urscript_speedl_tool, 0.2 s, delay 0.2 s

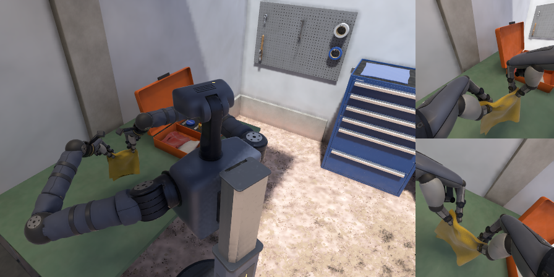R -351 789 1026, -9 100 -3, -63 -3 77, 0, tips 16 33 125, 25 48 125, 7 50 126, -10 43 56, -22 42 51. L -432 786 979, 46 84 27, 38 8 -92, 0, tips 15 -35 125, 25 -48 125, 8 -51 126, -10 -43 56, -22 -42 51. Base. Camera 1803, 0 58 82, 100 -1 0

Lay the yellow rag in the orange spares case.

speedl(in_tool([-0.143, 0.054, -0.039, 0.01, 0.00, -0.18]), a=5) # right
rq_move(255) # right
set_thumb([0.000, 0.000, 0.000]) # right
set_index([0.000, 0.000, 0.000]) # right
set_middle([0.000, 0.000, 0.000]) # right
set_ring([0.000, 0.000, 0.000]) # right
set_little([0.000, 0.000, 0.000]) # right
speedl(in_tool([0.114, -0.082, 0.047, 0.08, -0.01, -0.15]), a=5) # left
rq_move(254) # left
set_thumb([0.000, 0.000, 0.000]) # left
set_index([0.000, 0.000, 0.000]) # left
set_middle([0.000, 0.000, 0.000]) # left
set_ring([0.000, 0.000, 0.000]) # left
set_little([0.000, 0.000, 0.000]) # left
set_base([0.000, 0.000, 0.00])
